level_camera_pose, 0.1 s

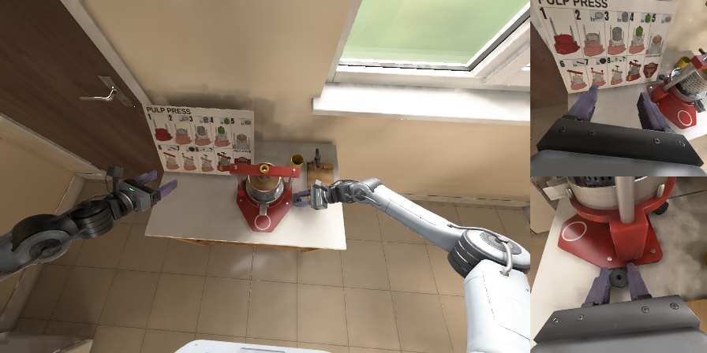R 137 781 238, -78 63 5, 7 0 100, 31. L -330 564 239, 32 61 72, 91 0 -40, 70. Base. Head 4 66. Camera 802, 0 91 41, 100 0 0
R534695310422563505507500600031 L418641310532561572591500460070 B500500500 E500500

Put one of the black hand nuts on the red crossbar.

R534693310422563505507500600000 L417641310532561572591500460070
